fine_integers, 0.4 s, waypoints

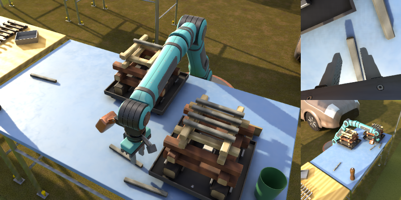R 939 -17 50, -1 0 -100, 98 -22 -1, 35. Base. Camera 1428 260 849, -67 -30 -68, -41 91 -1
93877,-1669,4961,-24467,-19619,79,3517,0,0,0

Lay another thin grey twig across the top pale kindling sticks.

94103,-1762,1491,-24509,-19587,19,3517,2,-1,-1
